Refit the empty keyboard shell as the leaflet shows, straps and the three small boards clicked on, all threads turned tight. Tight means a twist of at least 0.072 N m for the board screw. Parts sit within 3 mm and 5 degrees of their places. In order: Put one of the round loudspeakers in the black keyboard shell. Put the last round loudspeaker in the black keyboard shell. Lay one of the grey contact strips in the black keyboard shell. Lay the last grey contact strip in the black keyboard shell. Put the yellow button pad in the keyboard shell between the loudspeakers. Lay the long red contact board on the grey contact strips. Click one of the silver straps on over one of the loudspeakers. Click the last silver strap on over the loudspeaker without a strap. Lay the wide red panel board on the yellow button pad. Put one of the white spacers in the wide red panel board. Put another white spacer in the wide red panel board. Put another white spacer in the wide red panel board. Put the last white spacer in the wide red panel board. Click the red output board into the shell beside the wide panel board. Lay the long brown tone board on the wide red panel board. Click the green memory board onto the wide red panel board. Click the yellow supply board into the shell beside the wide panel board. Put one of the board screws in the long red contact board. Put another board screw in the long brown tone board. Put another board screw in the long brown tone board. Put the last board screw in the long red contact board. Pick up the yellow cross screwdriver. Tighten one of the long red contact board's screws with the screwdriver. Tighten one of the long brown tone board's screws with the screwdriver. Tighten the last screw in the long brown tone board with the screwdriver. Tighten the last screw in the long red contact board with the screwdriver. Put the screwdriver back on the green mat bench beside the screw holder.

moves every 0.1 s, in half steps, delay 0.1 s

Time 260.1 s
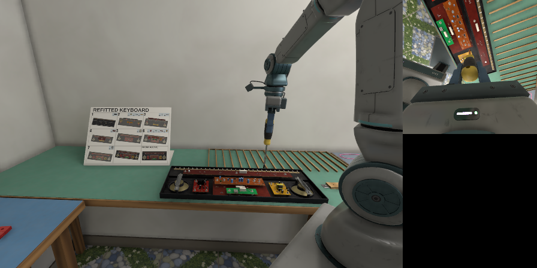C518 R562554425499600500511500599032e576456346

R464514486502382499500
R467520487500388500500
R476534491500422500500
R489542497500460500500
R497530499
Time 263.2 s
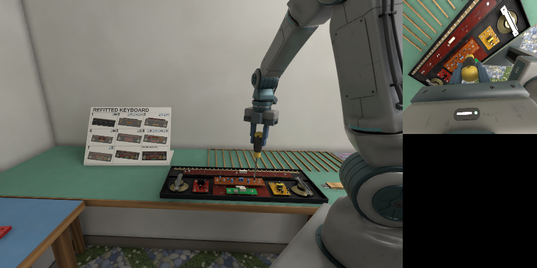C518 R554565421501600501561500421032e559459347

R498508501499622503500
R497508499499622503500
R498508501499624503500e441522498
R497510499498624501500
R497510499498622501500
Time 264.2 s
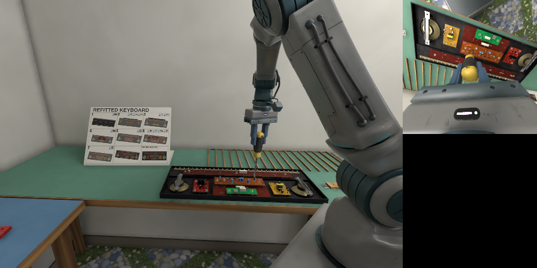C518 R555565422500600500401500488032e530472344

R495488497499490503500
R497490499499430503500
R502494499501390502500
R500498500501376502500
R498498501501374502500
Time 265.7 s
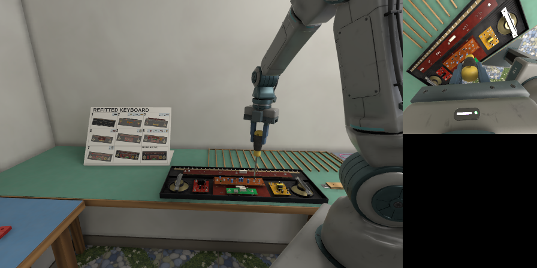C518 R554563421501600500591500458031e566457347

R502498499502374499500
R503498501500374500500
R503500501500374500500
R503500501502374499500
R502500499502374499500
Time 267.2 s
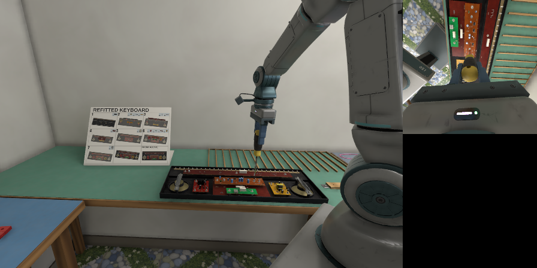C518 R555563422499600501491499600031e571457348

R500516500500548500500
R499506498500594500500e484502497
R499504498500620500500
R499504498497626499500
R499504498498628501500
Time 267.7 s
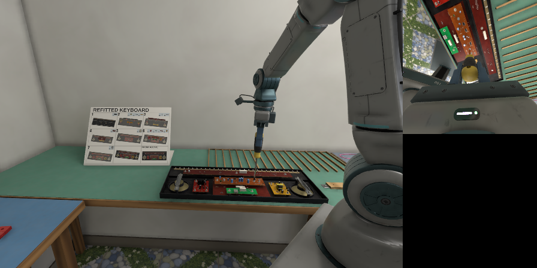C518 R555565421500600501551499586031e568457348

R499506498498628501500
R497506499498628501500
R497506499498628501500e472506498
R497506499498628501500
R497506499498628501500
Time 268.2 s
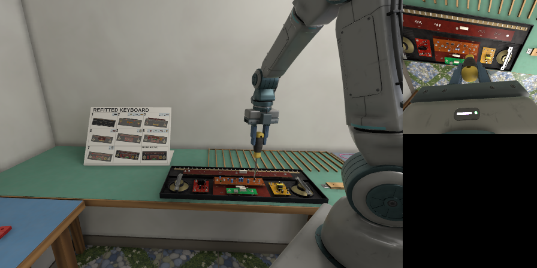C518 R555565421501600501600499493031e564458347

R497506499498628501500
R497506499498628501500e458512499
R497508499498628501500
R496508499498628501500
R498508501498628501500
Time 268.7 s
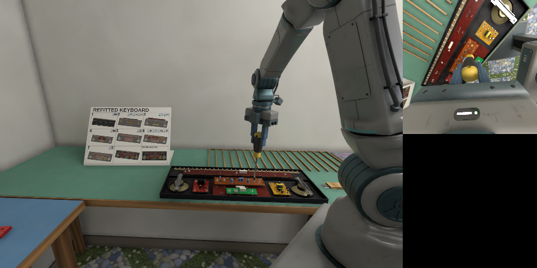C518 R554565422501600500540500408031e554460346

R498508501498628501500e434526496
R497508499498626501500e427532496
R497508499498626501500
R497508499498628501500
R497508499498628501500
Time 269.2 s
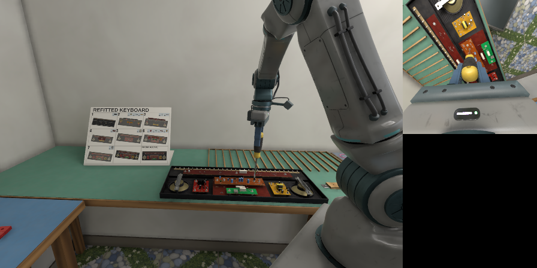C518 R555565422501600500437500422031e538468344

R497508499498628501500
R497508499498620501500
R497498499498578501500
R497490499498526501500
R497488499499458503500
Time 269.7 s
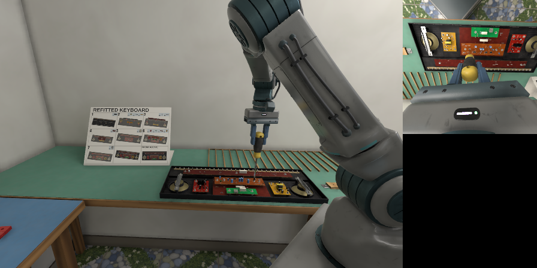C518 R555565422501600500400501500031e524477344

R499492498499408503500
R500496500501380502500
R500498500503376501500
R500498500503374501500
R500498500503374501500
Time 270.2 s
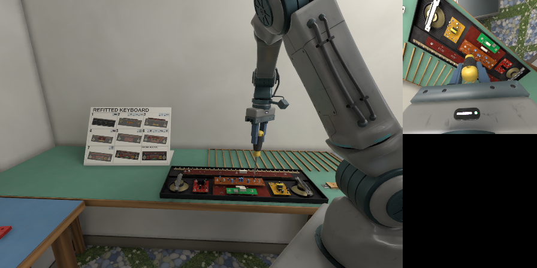C518 R554563422500600499433500425031e542465344

R500498500500374500500
R499498498500376500500
R499500498500376500500
R501500497503374501500
R502498499503374501500
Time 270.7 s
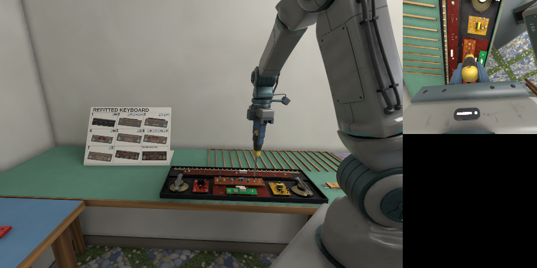C518 R554563421501600499536499407031e558459345

R502498499500374500500
R502500499500374500500
R502500499500374500500
R502498499502376499500
R502498499502374499500
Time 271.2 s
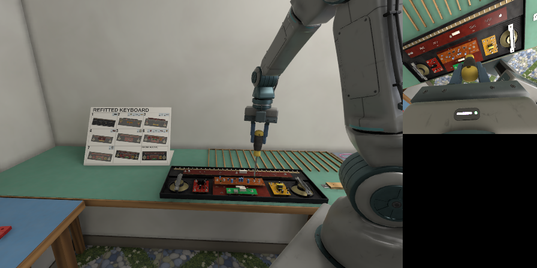C518 R554563421501600500599499489031e566457347

R500500500500374500500
R503500501500374500500
R503500501500374500500
R502498499502374499500
R500498500502374499500
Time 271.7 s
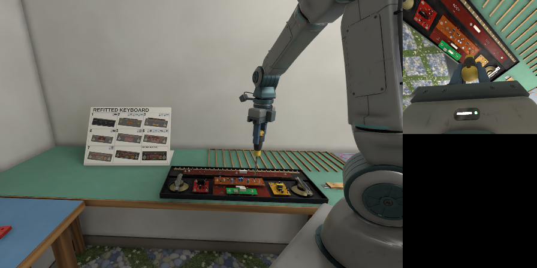C518 R555563421500600500555500583031e570457347

R501500502502382499500
R501500502500422500500
hold
R500498500500494500500
hold
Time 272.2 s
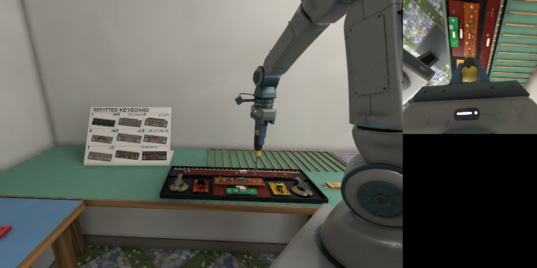C518 R555563421499600501491499600031e571457348

hold
R500510500
R500520500500508500500
R500518500500548500500e481504506
R500506500498594501500
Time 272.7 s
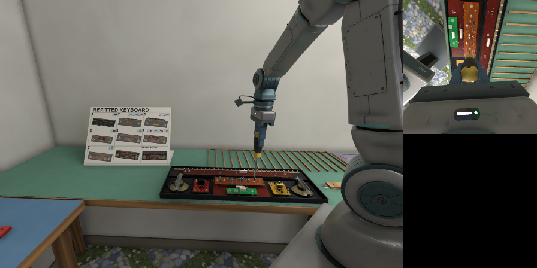C518 R555565422499600501503499600031e569457349

R499504498500620500500
R497506499498626501500
R499506498500628500500
R497506499498628501500e476504497
R497506499498628501500
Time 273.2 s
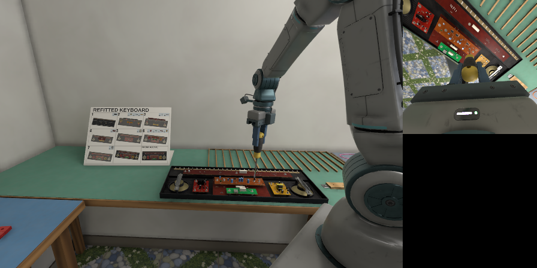C518 R555565421500600501589499546031e566458348

R497506499498628501500
R497506499498628501500
R497506499498628501500e463510497
R496506499498628501500
R496508499498628501500
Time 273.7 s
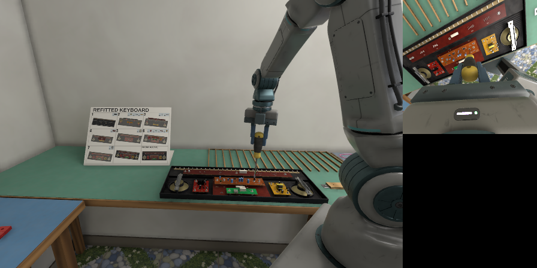C518 R554565421501600500582499442031e559459346

R497508499498626501500e446516496
R497508499498626501500
R496508499498628501500
R496508499498628501500
R497508499498628501500
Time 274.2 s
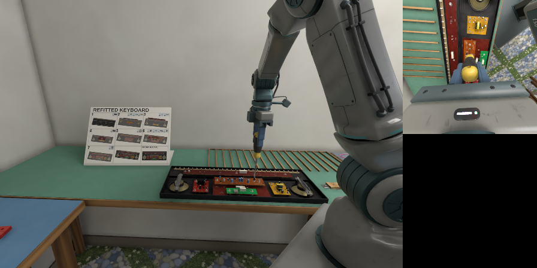C518 R554565422501600500486500401031e545464345

R497508499498628501500e418544499
R497508499498628501500
R497508499498628501500
R497510499496628501500
R497508499496620501500
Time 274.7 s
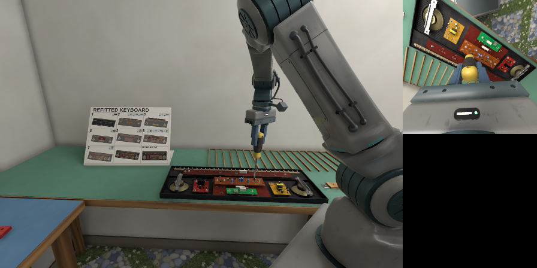C518 R555565422500600500406500467031e526476344

R497498499498578501500
R495490497498526501500
R497488497499458503500
R499492498499408504500
R500496500501380502500
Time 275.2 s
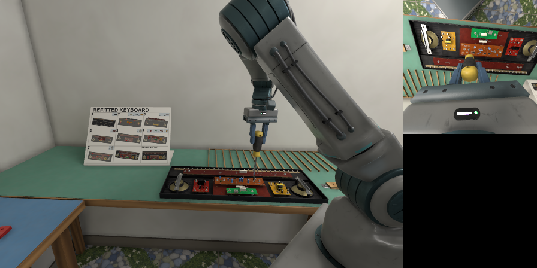C518 R554564422500600499405500470031e526476344

R500498500503376501500
R500498500503374501500
R502500499502374499500
R500498500502374499500
R499498498500374500500
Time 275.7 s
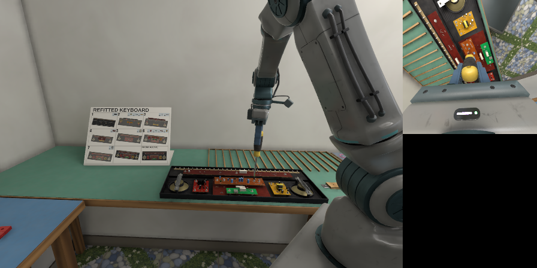C518 R554564422501600500482500402031e545464344

R502498499501374502500
R502500499501376502500
R501500497502376499500
R501498497502374499500
R502498499500374500500
